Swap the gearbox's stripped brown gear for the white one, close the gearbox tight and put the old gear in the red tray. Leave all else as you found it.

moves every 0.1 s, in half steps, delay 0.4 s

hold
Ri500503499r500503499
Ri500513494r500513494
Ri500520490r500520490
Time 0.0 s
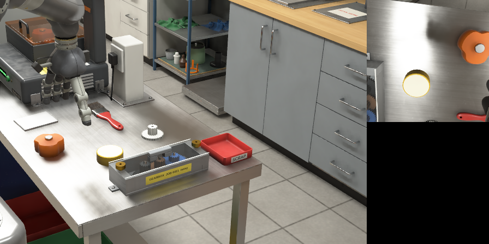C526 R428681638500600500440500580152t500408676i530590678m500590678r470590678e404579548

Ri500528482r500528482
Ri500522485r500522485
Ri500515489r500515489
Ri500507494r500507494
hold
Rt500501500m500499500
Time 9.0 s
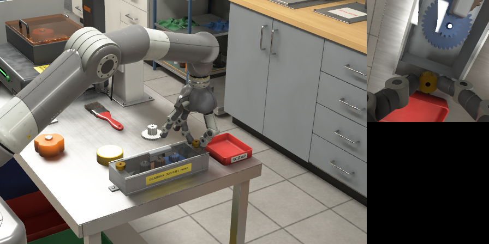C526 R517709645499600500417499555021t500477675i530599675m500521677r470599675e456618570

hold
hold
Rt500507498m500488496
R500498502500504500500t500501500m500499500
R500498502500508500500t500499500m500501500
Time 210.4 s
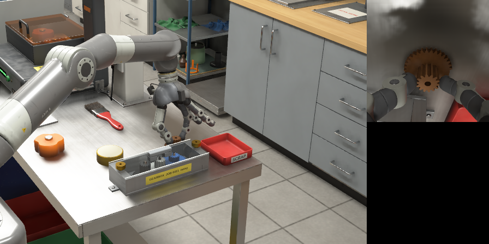C526 R502719670515597483577500564028t500473676i530622659m500525678r470624658e437638601

Rt500505498i500499500m500492497r500498501
Rt500507497i500494505m500488495r500494505
Ri500492506m500489496r500492506
R500492500t500508497i500492506m500489496r500494505
R500480500t500508498i500492506r500495503
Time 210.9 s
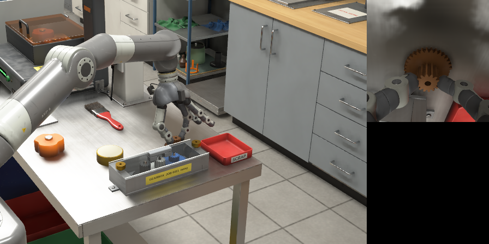C526 R502719670515597483577500564023t500476676i530621660m500522678r470622659e437638601

R504462497500488500500i500492505r500498501
R510444497500470500500i500492505r500498501
R523436493500452500500i500492505r500494503
R543442488500436500500i500492505r500494504
R564456483500424500500i500493504r500494504
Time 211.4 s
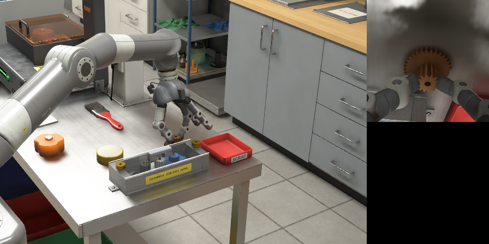C526 R502717670514597483577500564020t500477675i530613666m500520677r470610669e437637601

R582474481500416500500i500496502r500495503
R592488480500414500500r500499500
R592498480500416500500i500498500
R588506480500420500500i500498501r500499500
R578518481500426500500i500497501r500497501
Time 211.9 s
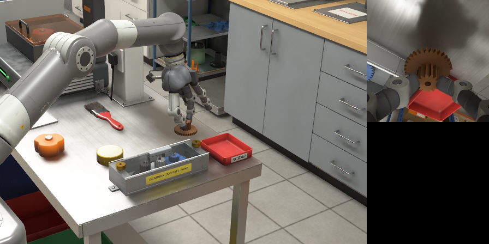C526 R511703668521597492536500593020t500477675i530601674m500520677r470604673e439627593

R565530485502434500500i500497501r500496502
R541534492502456498500r500496502
R520532497502478498500r500496502
R504520501
R500508500500498500500
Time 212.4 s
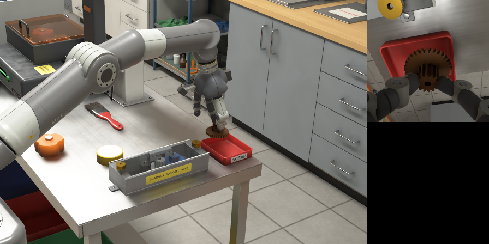C526 R535703663520598508460500592020t500477675i530597675m500520677r470600674e454632584

hold
hold
R489492491500502498500
R476486483500504498500e491442475
R473490481500506500500
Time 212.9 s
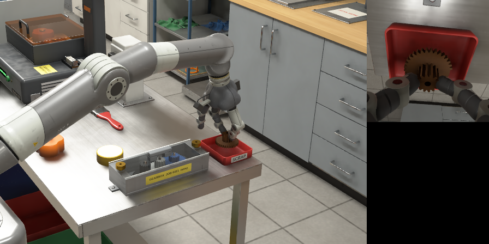C526 R541710662518597513441500581020t500477675i530595676m500520677r470596676e459637582

R480508487
R489530493
R496540499
R500534498
R498528498
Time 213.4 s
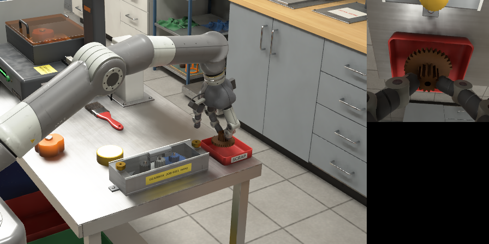C526 R537708659519597513443500582020t500477675i530595676m500520677r470595676e458629578

R498518500
R500518500
R500518500
hold
hold
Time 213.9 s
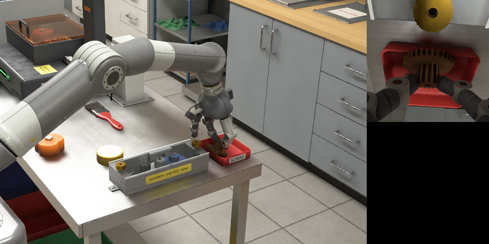C526 R536716658519597513443500582020t500477675i530595676m500520677r470595676e458628578

R500500500
hold
R502502502500500500500
R500502500
R500500500
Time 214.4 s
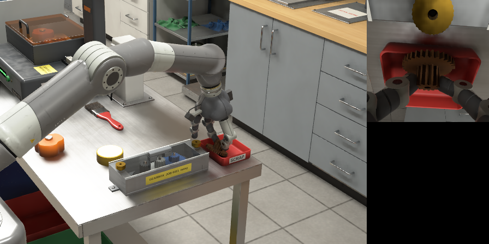C526 R536717658519597513443500582019t500477675i530595676m500520676r470595676e458629578

hold
hold
hold
hold
R500508500t500504499m500495499
R500512498t500499500m500499500
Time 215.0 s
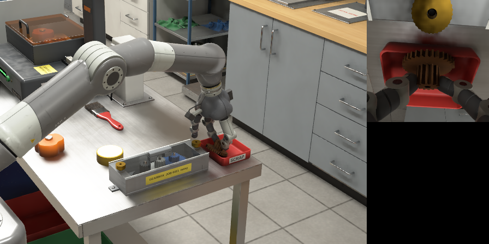C526 R536716658519597513443500582020t500477676i530595676m500520676r470595676e458628578

R500512498t500498500m500501500
R500510500t500497500m500503500
R500488500t500496500m500504500
R498470500t500490500i500509496m500509500r500508496
R498452498t500488500i500519490m500511501r500517491
R495444495i500520488m500510501r500519489
R486434484i500516489r500515490
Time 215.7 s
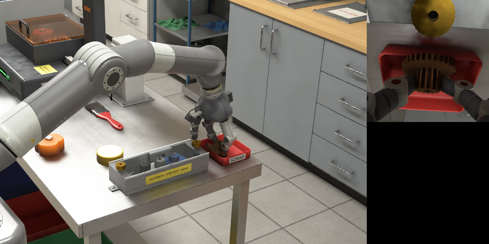C526 R536718658519597513443500582023t500475675i530595676m500522677r470595676e458629578

R474426475i500513490
R468424470i500510493r500506495
R468430470r500506495
R475448477i500502498
R484466484
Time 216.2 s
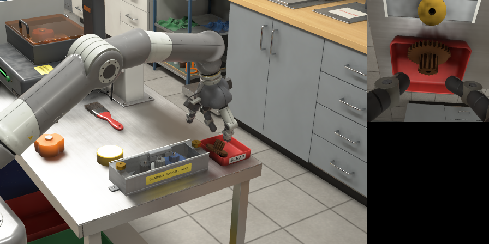C526 R535707657519597513443500582046t500464676i530612667m500533678r470613667e455622575

R491484493i500502498r500505496
Ri500505496
Rr500505496
Ri500503497r500505496
R502502500t500504500m500496500r500505495
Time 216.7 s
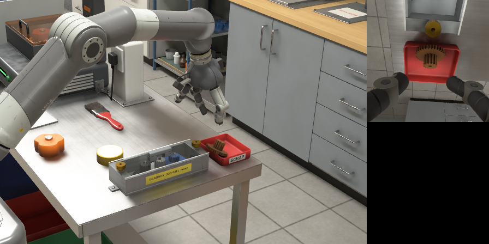C526 R527689650519597513443500582049t500462676i530621660m500535678r470616665e448608568

R509508507498502502500
R519518518t500505500m500496500
R530538528497502504500t500501500m500500501
R537554531497502506500t500503499i500498502m500496499r500504497
R532572528497504506500t500502500i500500501m500498500r500505496
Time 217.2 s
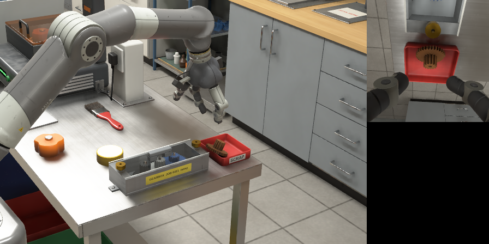C526 R527688650519597513443500582048t500463676i530625657m500534678r470621660e448608568

R523580521495504507500i500499501m500495499r500504496
R512570513t500505499i500496503m500492498r500499501
R507558505t500501500i500500499m500499500r500501499
R502538500500500500500i500504496m500502501r500504496
R500526498t500499501i500503497r500504496
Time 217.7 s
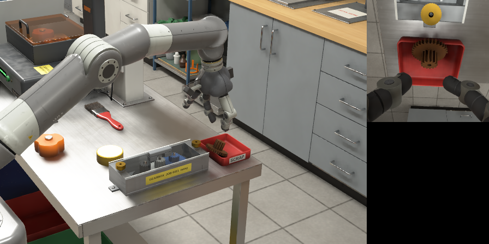C526 R534700656514599509446500584039t500467675i530625657m500529678r470623659e456627578

R500518500r500504496
R500510500i500503497
R500504500i500507494m500501500
hold
Ri500507493
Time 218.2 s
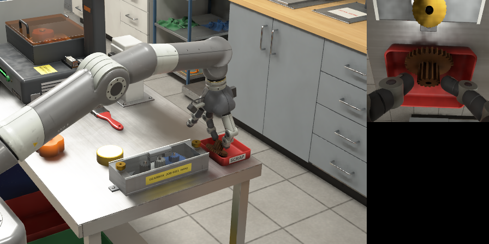C526 R536714658512599507446500584034t500470675i530620661m500527678r470622660e459637582

Ri500503497
Rt500504500m500496500r500503497
Rt500512500m500488500
Rt500512500m500488500
Rt500503499i500502498m500496499r500503497
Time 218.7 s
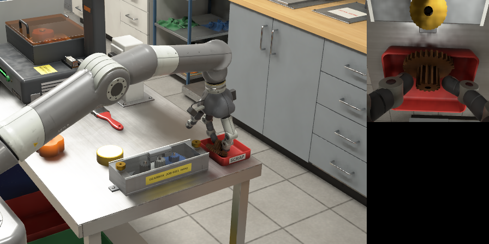C526 R536716658512599507446500584037t500469676i530624658m500529678r470621660e459637582

Rt500505498i500499501m500492497r500500499
Rt500507497i500495504m500488495r500496503
Ri500492506m500489496r500494505
R502494500503500496500i500491507m500489496r500494504
R502486502505500491500i500492506r500496503
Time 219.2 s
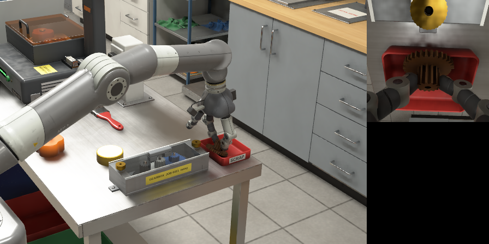C526 R536716658512599507446500584022t500477676i530622660m500522679r470620661e459637582

R502482502507502491500i500492505r500497502
R504486503507500491500i500496503r500495503
R507492505507500491500i500497502r500497502
R507494507507500489500i500496502r500497502
R507494507507500489500i500499501r500497502
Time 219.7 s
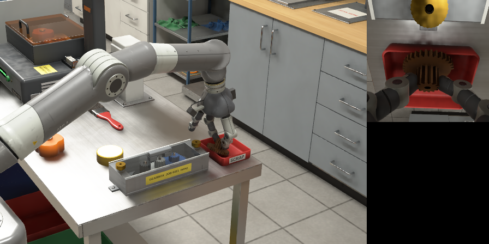C526 R536715658515598509446500584020t500477676i530612667m500520678r470611668e459633580

R507498507507500491500i500499501r500498501
R509502505507500491500i500498501
R509506505505500489500i500500499r500499500
R507510505505500489500i500502499r500498501
R503512506507500491500r500497502
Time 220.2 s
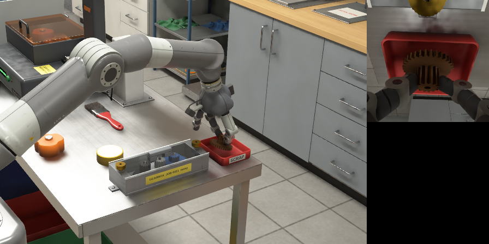C526 R538712660524596515447500585020t500477676i530605672m500520678r470606671e456626577

R502514502505500493500t500508498r500496502
R502514500503500496500
R500512502r500499500
Rr500498501
hold
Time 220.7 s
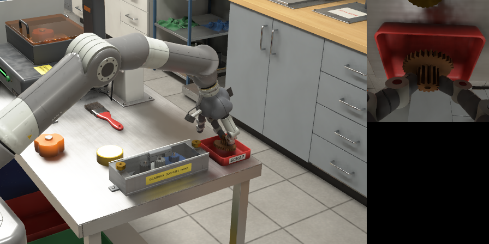C526 R540714661533592520447500585020t500477676i530604673m500520678r470603673e455623576

hold
R500502500t500506498m500490497r500498501
R500506500502500498500m500491497r500499500
R500508498t500505498m500492497
R497506496r500499500
R496504497502500498500i500502498m500493498r500498500
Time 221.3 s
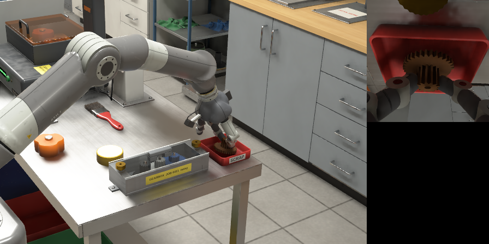C526 R540717662534591522447500585020t500477676i530606672m500520678r470599675e455622576

R496504497i500503498r500499500
R494504499r500501500
R496504497500500498500t500504499i500505497r500502499
R498502498
Ri500503498r500501499
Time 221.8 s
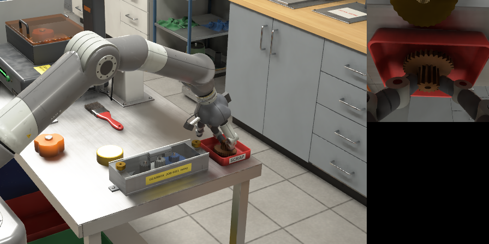C526 R540719661536591523447500585020t500477676i530606672m500521678r470596676e454621576

Rr500502499
Ri500501499
Rt500503499m500495498
Rt500501500m500498500r500499500
Rt500499500i500500501m500501500
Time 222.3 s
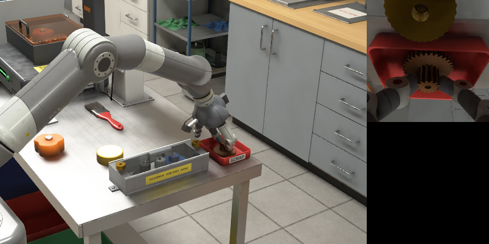C526 R539719661537590523447500585021t500477676i530609670m500521678r470597675e454620575

Rt500498500m500502500
Rt500496500m500503500
Rt500495500m500504500
Rt500488500i500507495m500512500r500513493
Rt500489500i500507495r500519489
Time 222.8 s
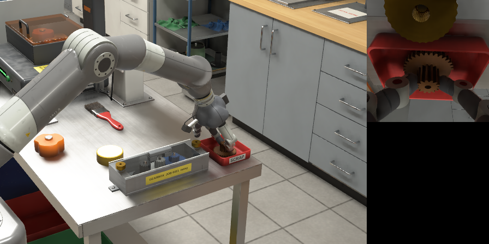C526 R539719661537590523447500585022t500477676i530610669m500522678r470598674e454620575

hold
Ri500506495r500512492
Ri500505495r500510493
Ri500505496r500508494
Ri500506495r500505496
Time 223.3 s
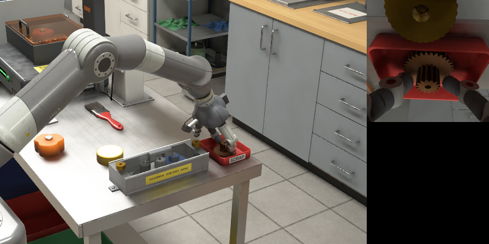C526 R539719661537590523447500585038t500469676i530612668m500530678r470603672e454620575

Rr500502498
R500498500i500505496
R500486500i500505496
R500470500r500503497
R500456500
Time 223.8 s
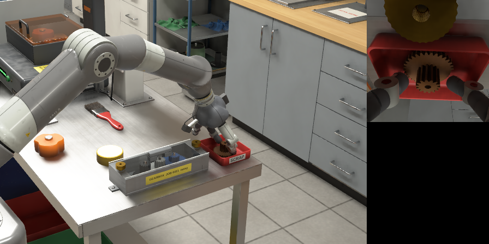C526 R539719661537590523447500585049t500463676i530618663m500535678r470624658e454620575

R498450498i500502498
R489446491499500504500
R478442485495500509500
R469432476492500513500
R460426469490500517500i500503497
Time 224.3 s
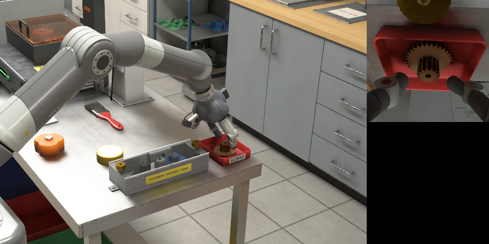C526 R539714661537590523447500585049t500463676i530623659m500535678r470622659e453618574

R459428467490500517500
R464438471490500513500
R473456479491500511500
R482472486493500509500
R491486493
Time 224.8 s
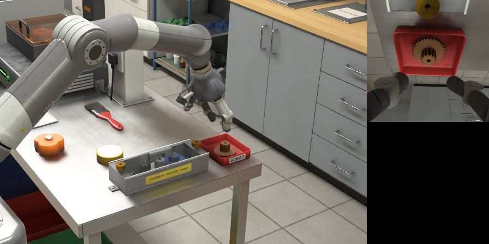C526 R532696656529594519447500585049t500463676i530623659m500535678r470622659e449610570

R498496498
hold
hold
hold
hold
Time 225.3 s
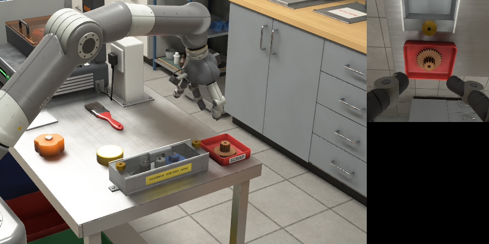C526 R525686650521597513446500584049t500463676i530622659m500535678r470622659e446607568

hold
hold
hold
hold
hold
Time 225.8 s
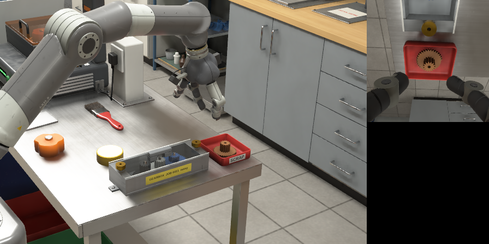C526 R525686650520597513446500584049t500463676i530622659m500535678r470622659e446607568

hold
hold
hold
hold
hold
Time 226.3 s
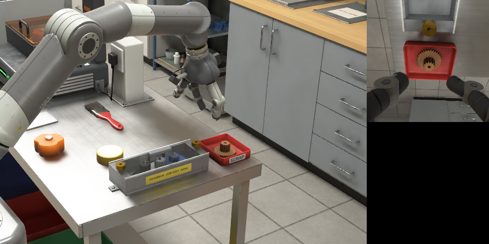C526 R525686650520597513446500584049t500463676i530622659m500535678r470622659e446607568

done
